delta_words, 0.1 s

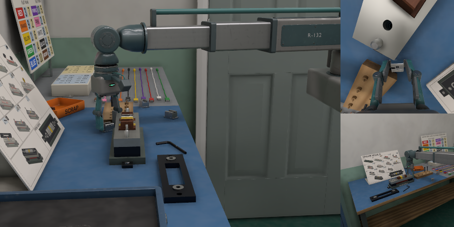R -171 343 1202, 0 100 0, -77 0 -64, 40. Base. Camera 1217, 0 25 97, 100 0 0

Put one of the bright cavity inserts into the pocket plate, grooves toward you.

R down 1 close 40 B500500500
